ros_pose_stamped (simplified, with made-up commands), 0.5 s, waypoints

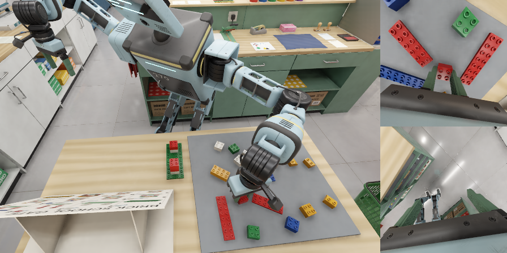R 434 -313 220, 0 0 -100, 0 -100 0, 110. L 496 526 28, 0 0 -100, 72 -69 1, 31. Base. Camera 789 495 625, -60 -33 -73, -49 87 0
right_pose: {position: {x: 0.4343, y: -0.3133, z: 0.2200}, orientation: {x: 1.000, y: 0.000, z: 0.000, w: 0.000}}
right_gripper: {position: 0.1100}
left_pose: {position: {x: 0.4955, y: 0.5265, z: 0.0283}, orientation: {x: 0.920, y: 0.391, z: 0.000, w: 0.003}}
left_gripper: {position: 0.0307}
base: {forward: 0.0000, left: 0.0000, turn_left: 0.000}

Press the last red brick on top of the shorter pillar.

right_pose: {position: {x: 0.4342, y: -0.3134, z: 0.2201}, orientation: {x: 1.000, y: 0.000, z: 0.000, w: 0.000}}
left_pose: {position: {x: 0.4838, y: 0.4857, z: 0.0883}, orientation: {x: 0.919, y: 0.394, z: 0.000, w: 0.004}}
left_gripper: {position: 0.0007}
base: {forward: -0.0002, left: 0.0004, turn_left: 0.000}
